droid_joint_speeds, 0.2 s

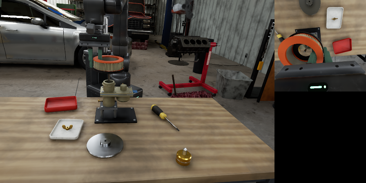R joints 51 18 82 0 80 -8, 280 -374 237, 0 0 -100, -68 -73 0, 21. Torso joints 385. Base. Camera 863 -846 439, -56 73 -39, 77 63 7

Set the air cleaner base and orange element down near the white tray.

[0.19, 0.03, -0.38, 0.00, 0.34, -0.19, 1.00, 0.000, 0.000, 0.000, 0.00]
